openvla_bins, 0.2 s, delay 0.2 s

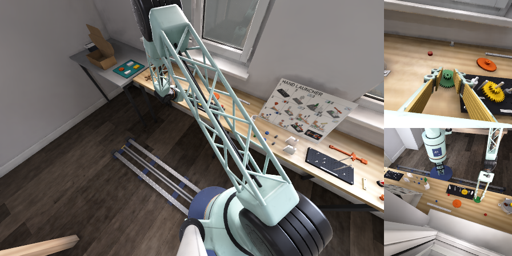R -21 -306 1104, 49 -27 83, 81 50 -32, 37. Base. Camera 804, 0 -54 -84

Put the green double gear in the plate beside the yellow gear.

128 126 125 128 128 128 0 128 128 128
